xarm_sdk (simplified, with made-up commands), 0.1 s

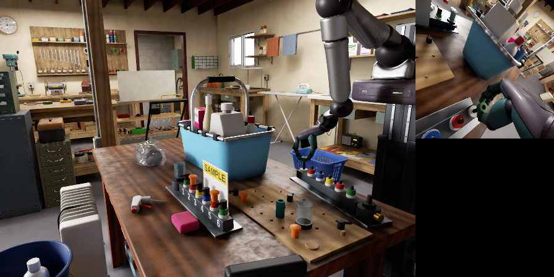R 344 -129 103, -1 -4 -100, 43 -90 3, 16, tips 15 30 124, 24 61 125, 6 63 125, -10 42 56, -22 41 51. Base. Camera 1165 652 435, -44 -87 -22, -89 45 -3
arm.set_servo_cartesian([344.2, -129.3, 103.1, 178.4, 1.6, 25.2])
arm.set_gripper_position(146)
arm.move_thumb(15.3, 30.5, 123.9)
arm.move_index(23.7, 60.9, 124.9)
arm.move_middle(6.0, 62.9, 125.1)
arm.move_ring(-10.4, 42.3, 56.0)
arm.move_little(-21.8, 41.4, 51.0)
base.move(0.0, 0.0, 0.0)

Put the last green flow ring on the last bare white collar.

arm.set_servo_cartesian([344.1, -129.0, 92.8, 178.3, 1.6, 25.2])
arm.set_gripper_position(17)
arm.move_thumb(14.5, 40.6, 121.8)
arm.move_index(23.0, 57.9, 123.9)
arm.move_middle(5.8, 56.6, 122.9)
arm.move_ring(-10.4, 43.1, 55.2)
arm.move_little(-21.3, 41.1, 51.3)
base.move(-0.1, 0.0, 0.0)
